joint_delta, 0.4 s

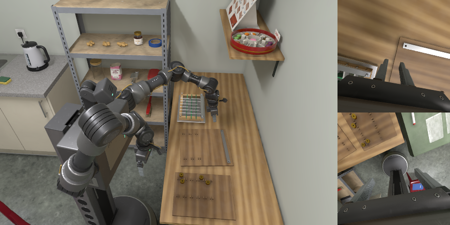R joints 154 2 -115 134 -29 32 -134, 289 -41 331, 0 0 -100, 0 -100 0, 110. L joints 102 60 -125 71 -59 10 -62, 553 602 100, 17 3 -98, 25 -97 2, 30. Torso joints 740. Base. Camera 577 -700 1268, -20 73 -66, 97 25 -1

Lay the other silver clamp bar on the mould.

R500500500500500501500500 L484442512474482529354500 B500500500
